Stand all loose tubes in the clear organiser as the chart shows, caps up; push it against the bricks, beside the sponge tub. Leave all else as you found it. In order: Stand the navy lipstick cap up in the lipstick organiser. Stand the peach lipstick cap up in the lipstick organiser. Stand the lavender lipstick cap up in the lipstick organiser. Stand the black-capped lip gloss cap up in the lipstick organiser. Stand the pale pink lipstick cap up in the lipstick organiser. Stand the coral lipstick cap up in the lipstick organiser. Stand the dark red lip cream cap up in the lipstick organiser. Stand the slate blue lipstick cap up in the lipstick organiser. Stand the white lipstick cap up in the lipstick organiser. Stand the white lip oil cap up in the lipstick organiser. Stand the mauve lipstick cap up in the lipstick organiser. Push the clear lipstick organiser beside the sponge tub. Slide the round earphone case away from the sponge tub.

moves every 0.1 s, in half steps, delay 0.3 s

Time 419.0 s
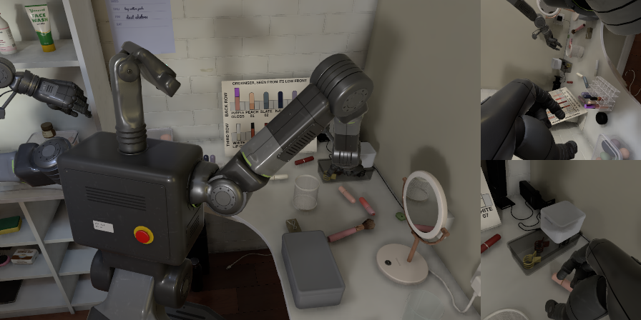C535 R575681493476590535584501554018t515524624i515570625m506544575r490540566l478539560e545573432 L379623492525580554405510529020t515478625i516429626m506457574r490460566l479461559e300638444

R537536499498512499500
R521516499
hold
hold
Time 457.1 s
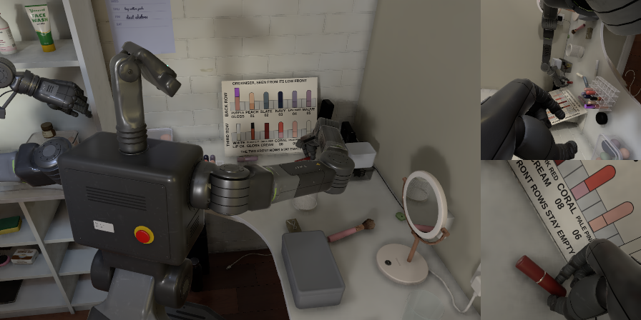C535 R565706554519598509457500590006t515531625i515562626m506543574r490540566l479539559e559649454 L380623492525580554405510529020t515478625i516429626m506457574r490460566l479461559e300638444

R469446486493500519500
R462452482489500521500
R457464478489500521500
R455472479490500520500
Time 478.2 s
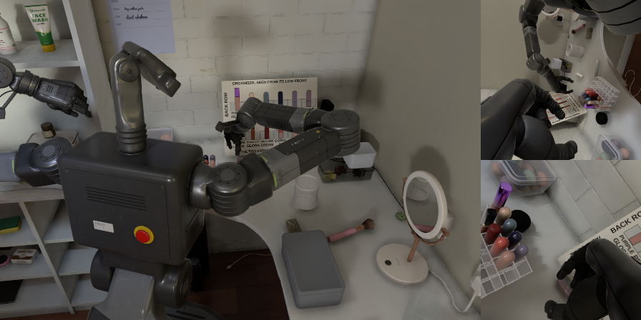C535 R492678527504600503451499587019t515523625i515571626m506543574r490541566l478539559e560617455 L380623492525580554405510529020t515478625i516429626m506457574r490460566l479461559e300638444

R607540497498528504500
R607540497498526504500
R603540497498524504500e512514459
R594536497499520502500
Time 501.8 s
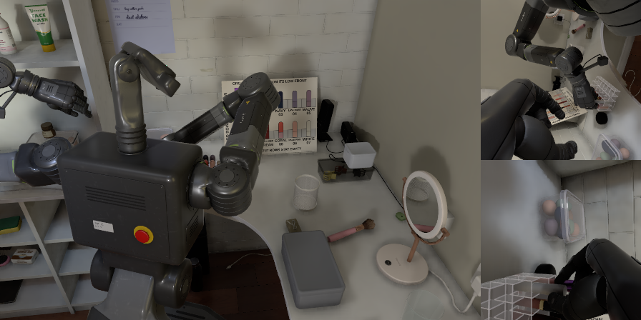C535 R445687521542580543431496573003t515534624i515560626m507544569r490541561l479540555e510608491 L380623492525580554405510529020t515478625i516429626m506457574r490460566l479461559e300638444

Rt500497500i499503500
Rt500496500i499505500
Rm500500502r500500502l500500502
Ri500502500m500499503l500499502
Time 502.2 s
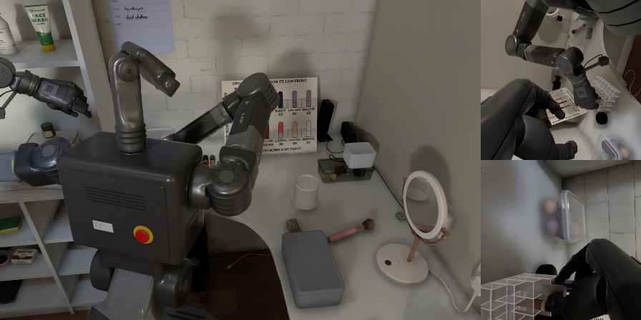C535 R445687521542580543431496573006t515532624i515562626m507544569r490541561l479540555e509608491 L379623492525580554405510529020t515478625i516429626m506457574r490460566l479461559e300637444

Rm500499504l500499503
Rm499500502r500500502l500500502
Rm499500502l501500502
Rr500500502
Rr500499501
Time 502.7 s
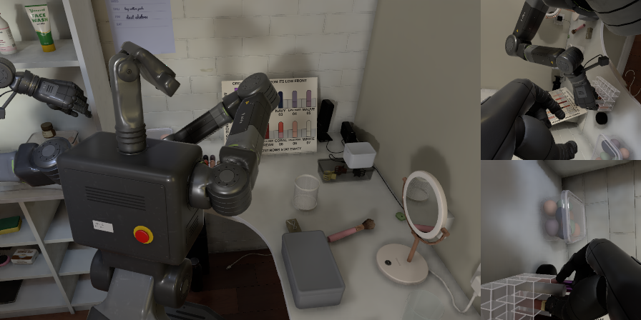C535 R445687521542580543431496573011t515528624i515566626m507543572r490541563l478539558e509608491 L379623492525580554405510529020t515478625i516429626m506457574r490460566l479461559e300637444

Rr500499501
Rr500499501
R503488499m500501501
R503470499
R514456490498502504500t500495500i500505500
R538454470495506504500t500494500
R568460465491512509500t500495500
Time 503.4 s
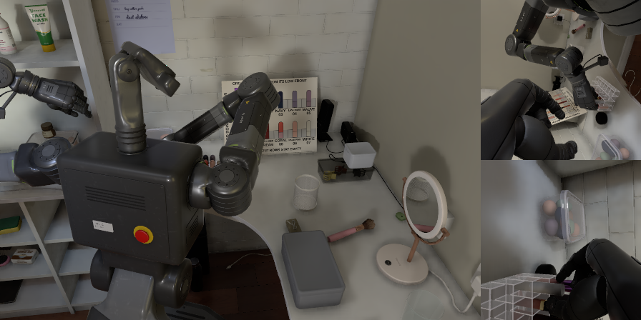C535 R445686521542580543431496573012t515528624i515566626m506543574r490540566l479539559e509608491 L379623492525580554405510529020t515478625i516429626m506457574r490460566l479461559e300637444

R594466479486518513500e598478445
R607478506485522517500e613490435
R612488531484524519500e609500428
R607498551484526521500e596512433
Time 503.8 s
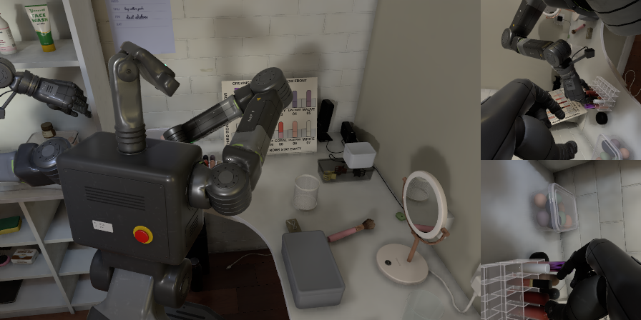C535 R456677516540584536437497577020t515523624i515571626m506544575r490540566l479539559e524601483 L379623492526580554405510529020t515478625i516429626m506457574r490460566l479461559e300637444

R605504563486528522500
R599510570485528524500
R595514572487528525500
R593520573489528526500e534530473
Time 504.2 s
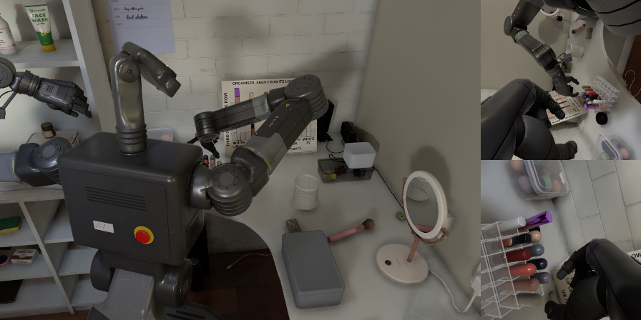C535 R474677522534591522449498586020t515522624i515571626m506544575r490540566l479539559e539602473 L380623492525580554405510529020t515478625i516429626m506457574r490460566l479461559e300638444

R590524574491528527500e525530482
R587528575491528527500e519532490
R585536576492528528500e511540501
R578544570494526524500e506540505
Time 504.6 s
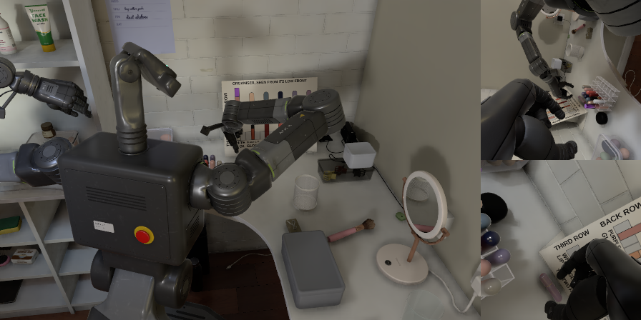C535 R494681538519598507469499595020t515522624i515571626m506544575r490540566l479539559e551609464 L380623492526580554405510529020t515478625i516429626m506457574r490460566l479461559e300638444

R570550561496522521500
R552550543499516515500
R534540526
R517526511
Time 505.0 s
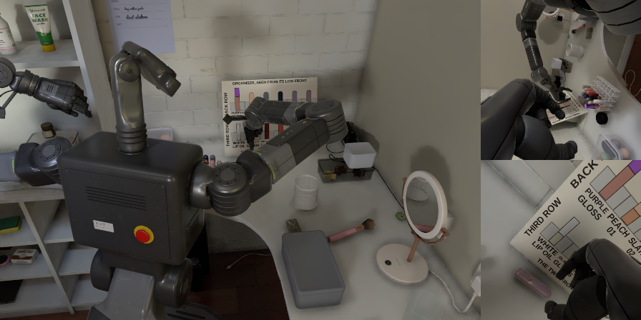C535 R508689552503600499486501599020t515522624i515571626m506544575r490540566l479539559e552617465 L380623492525580554405510529020t515478625i516429626m506457574r490460566l479461559e300638444

R506512501
hold
R501498498
hold
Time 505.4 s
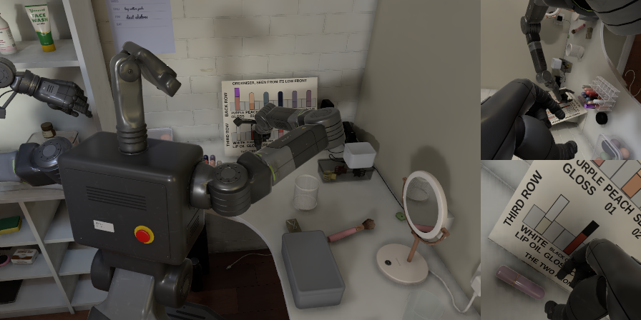C535 R512695556499600500490500599020t515522624i515571626m506544575r490540566l479539559e552621466 L380623492525580554405510529020t515478625i516429626m506457574r490460566l479461559e300638444

R500500500
R492510498
R483522498
R483536498
R489544499e491518513
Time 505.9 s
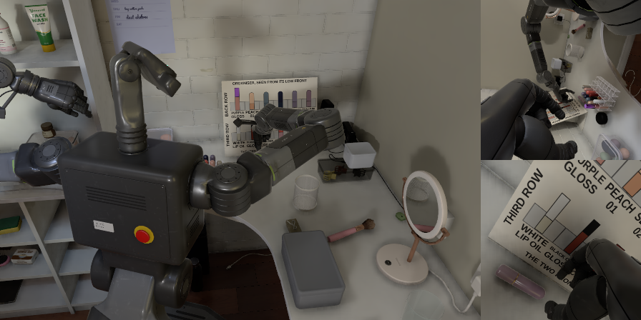C535 R512696556500600500490500599020t515522624i515571626m506544575r490540566l479539559e552622466 L380623492525580554405510529020t515478625i516429626m506457574r490460566l479461559e300638444

R496540498
R499530497
R501518498
R501512498
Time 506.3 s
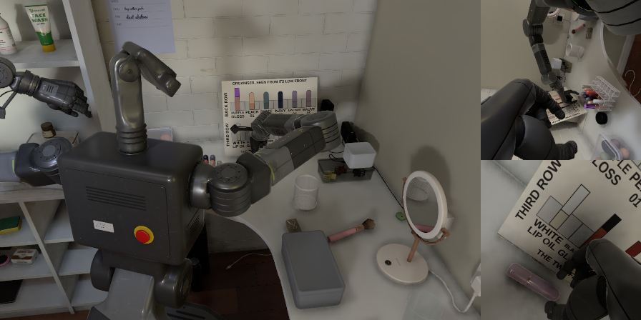C535 R509703555500600500489500599020t515522624i515571626m506544575r490540566l479539559e551625469 L380623492525580554405510529020t515478625i516429626m506457574r490460566l479461559e300638444

R500504500501500498500
hold
hold
hold
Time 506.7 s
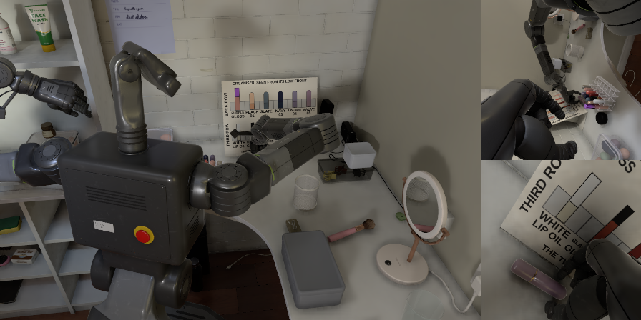C535 R509707555500600500490500599020t515522624i515570626m506544575r490540566l479539559e550627469 L380623492525580554405510529020t515478625i516429626m506457574r490460566l479461559e300638444

R502500496i499501500
R502498496t500504500i500497500
R502498496497500501500t500506500i500494500
hold
Rt500505500i500493500
Rt500504500i500493500
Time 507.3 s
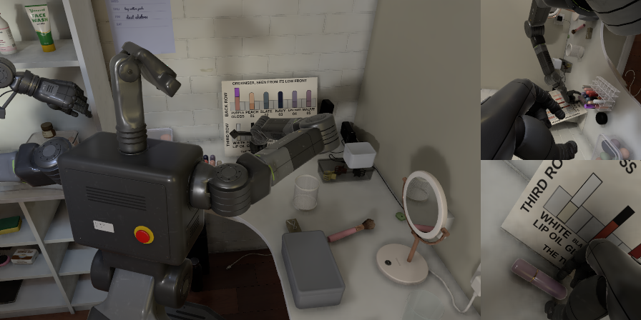C535 R509707555500600500490500599018t515524624i515570626m506544575r490540566l479539559e550627469 L380623492525580554405510529020t515478625i516429626m506457574r490460566l479461559e300638444

Rt500504500i501493500
Rt500504500i501493500
Rt500501500i501497499m500500499
Rt500501499r500500499l500500499
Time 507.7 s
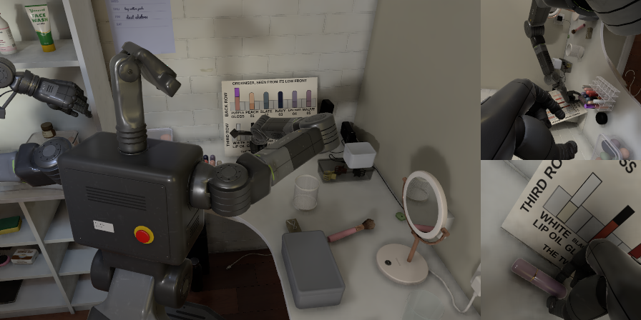C535 R509707555500600499490501599009t515530624i515563626m506544575r490540566l479539559e550627470 L380623492525580554405510529020t515478625i516429626m506457574r490460566l479461559e300638444

R499490497m500500498
R496478498i500498499
R489460499502500505500
R481452497500500509500
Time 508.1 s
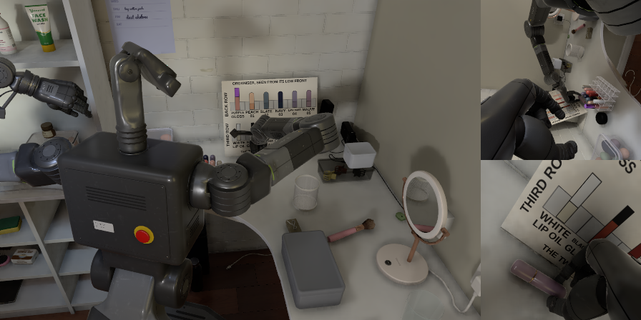C535 R509707555500600499490501599008t515529625i516561626m506544574r490540566l479539559e550627470 L380623492525580554405510529020t515478625i516429626m506457574r490460566l479461559e300638444

R472448497499500515500e504480493
R463452497497500519500e499478497
R457462496499500520500
R454472494498500517500
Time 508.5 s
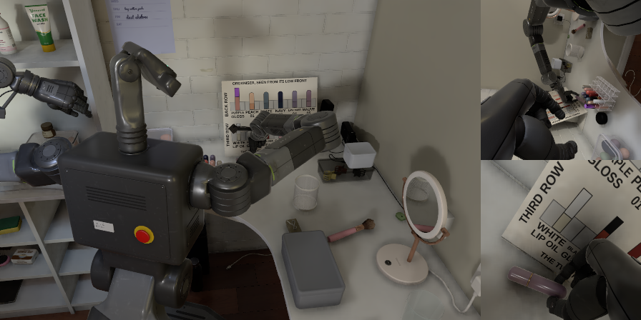C535 R507701555497600499490500599008t515529624i516561626m506544573r490540565l479539558e551625469 L380623492525580554405510529020t515478625i516429626m506457574r490460566l479461559e300638444

R460482495499500515500
R469490495
R484496496500500504500
hold
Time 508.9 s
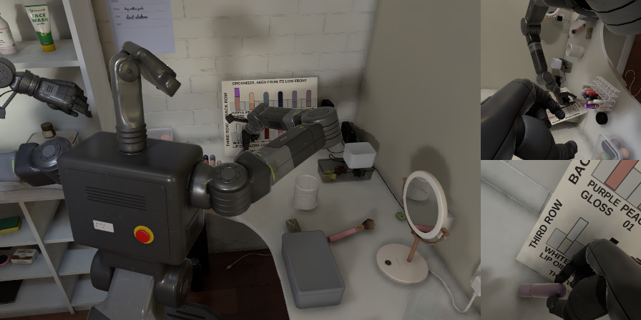C535 R499693554486599498490500599008t515529624i516561626m506544573r490540565l479539558e551622468 L380623492525580554405510529020t515478625i516429626m506457574r490460566l479461559e300638444

Rt501502500r500500499
hold
hold
hold
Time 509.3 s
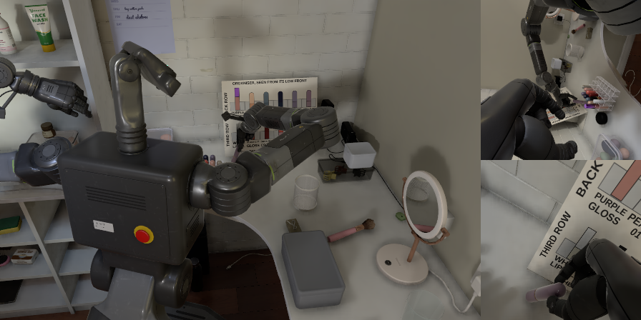C535 R494692553481598497490501599008t515529624i516561625m506544573r490540565l479539558e550622469 L380623492525580554405510529020t515478625i516429626m506457574r490460566l479461559e300638444

hold
hold
R501496498t500506498i500496499m500500499l500501499
R497482492500498500500t501509498i501493498m500500497r500500497l501500498
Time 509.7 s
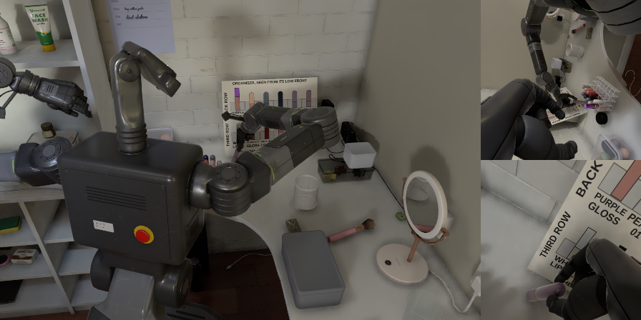C535 R494692553481598498490501599008t516530625i516561625m506544573r490540564l479539558e550622469 L380623492525580554405510529020t515478625i516429626m506457574r490460566l479461559e300638444

R490464484501496498500i501492498l501501497
R478450468502484492500t500509498i501491498m500500497r500500497
R470444457502474488500m500500497r500500497l500500498
R468442454504466484500m500500497l500500498e503458486
R470444457507464483500m500500497r500500497l500500498
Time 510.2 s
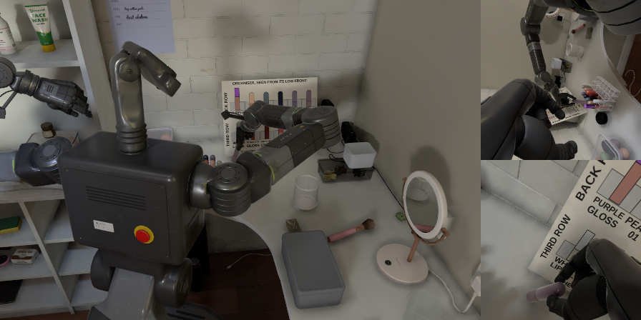C535 R493688552482598498488500599007t516531624i516561626m506544570r490540562l479540556e551619467 L380623492525580554405510529020t515478625i516429626m506457574r490460566l479461559e300638444

R471446460507462483500
R473448461509462482500m500500497r500501498l500501498
R473448461509462482500
R472450458510464485500
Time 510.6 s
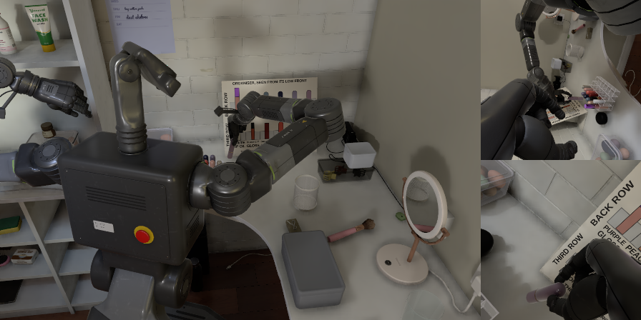C535 R487677543494600499466499594007t515531624i515560626m506544567r490540559l479540553e552612465 L380623492525580554405510529020t515478625i516429626m506457574r490460566l479461559e300638444

R469452455509466487500t501509497m500501498r499501499l500501499
R467458451511468488500e501474485
R469474455507476490500e498478490
R476488463505486496500r500501499e499486493
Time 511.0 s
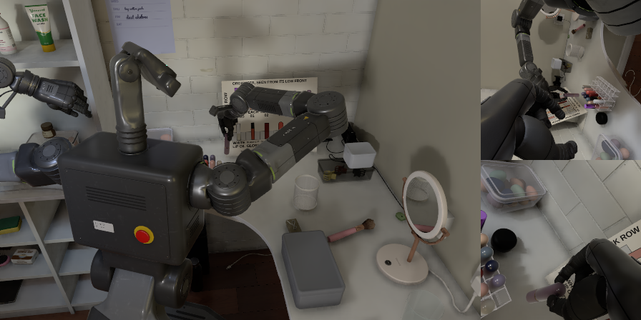C535 R483669537504600504446499584007t515531624i515560626m506545564r490541557l478541552e552608463 L380623492525580554405510529020t515478625i516429626m506457574r490460566l479461559e300638444

R487500477501494498500e503494495
hold
hold
R503498499
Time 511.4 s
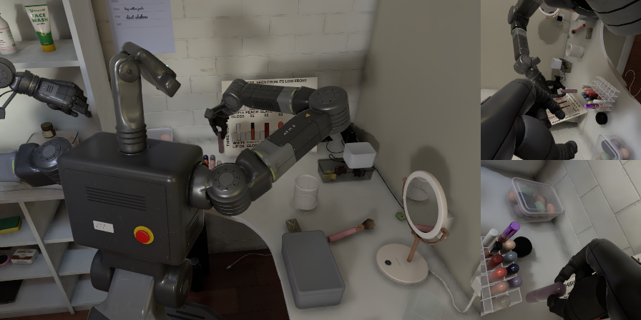C535 R477663528509599511432498573007t515531624i515561626m506546563r490542556l478542551e552604460 L379623492525580554405510529020t515478625i516429626m506457574r490460566l479461559e300638444

hold
hold
hold
R498514499503500504500
R498532499503500506500
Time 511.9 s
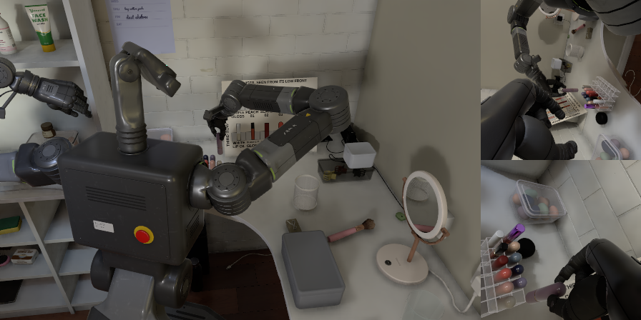C535 R476663527509599511432498573007t515531624i515561626m506546563r490542556l478542551e552604460 L380623492525580554405510529020t515478625i516429626m506457574r490460566l479461559e300638444

R499546497
R501546498501502503500
R501544498
R501542498
R501548498e499524511
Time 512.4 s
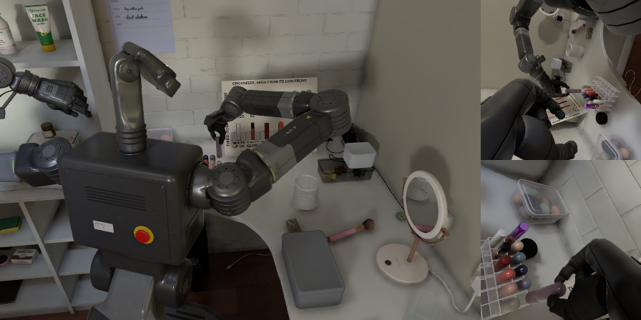C535 R476668527507599513432496573007t515531624i515561626m506546563r490542556l478542551e553607460 L380623492525580554405510529020t515478625i516429626m506457574r490460566l479461559e300638444

R501552498e499524511
R501546498e500522509
R502532501t501506499i501493498r500501500e498520508
R502518501t500502499i500498499e501510503
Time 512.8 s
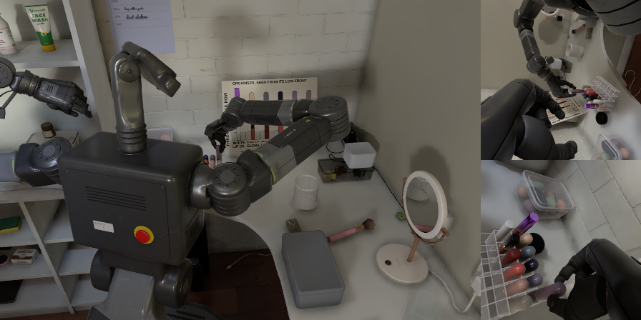C535 R476677527507599513432495573007t515531624i515561626m506546563r490542556l478542551e554612462 L380623492525580554405510529020t515478625i516429626m506457574r490460566l479461559e300638444

Rt500499500i500501500r500499500
Rt500499500i500502500r500499500
R501498498t500498500i500502500
Rt500498500i500502500
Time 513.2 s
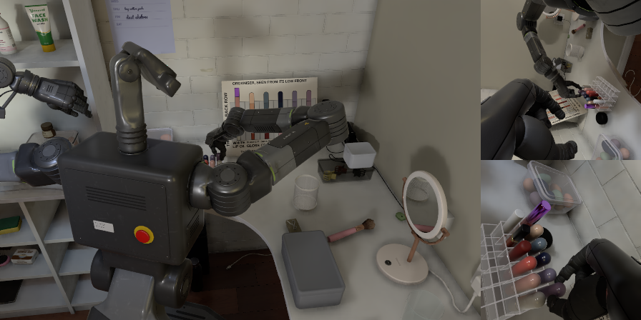C535 R476685527507599513432495573008t515530624i515561626m506546563r490543556l478542551e553616464 L380623492525580554405510529020t515478625i516429626m506457574r490460566l479461559e300638444

Rt500495500i499506500m500500502r500500501l500499501
Rt500497500m500501504r500498503l501498503
Rt500499500m500499505r500499506l501498505
Ri500501499m500498508
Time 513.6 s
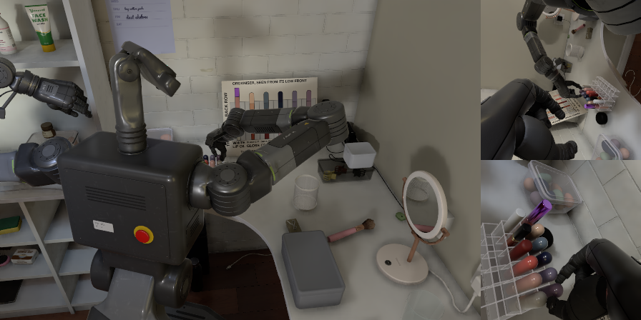C535 R476685527507599513432495573011t515528624i515563626m506546563r490542556l478542551e553616464 L380623492525580554405510529020t515478625i516429626m506457574r490460566l479461559e300637444

Rm500497505r500500503
Rm500500503r500500502l500500502
Rm500500502r500500502
Rm500500502r500500502l500500502
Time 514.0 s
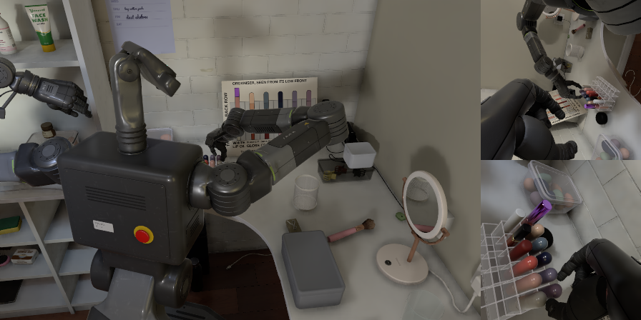C535 R476685527507599513432495573016t515526624i515569626m506544568r490540561l479539556e553616464 L380623492525580554405510529020t515478625i516429626m506457574r490460566l479461559e300637444

Rm500500502r500500502l500500502
Ri500499500m500500502r500500502
R501488498
R501468498
R494454511497500505500i500499500
R480456530490502511500t500504499i500496499m500500499
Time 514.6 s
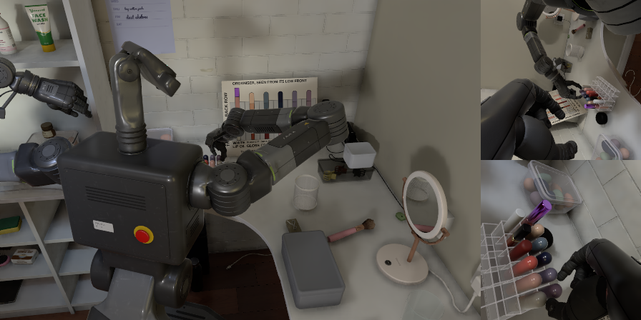C535 R476684527507599513432495573015t515526624i515568625m507543574r490540565l478539559e553615464 L380623492525580554405510529020t515478625i516429626m506457574r490460566l479461559e300637444

R466476548482506518500t500501500i500499500m500501500
R462502555476510524500i500499500
R466524552474512529500t500504499i501496499m500500499r500500499l501500499
R472534546473512531500t500500501i500499500m499500500r500500501l501500501
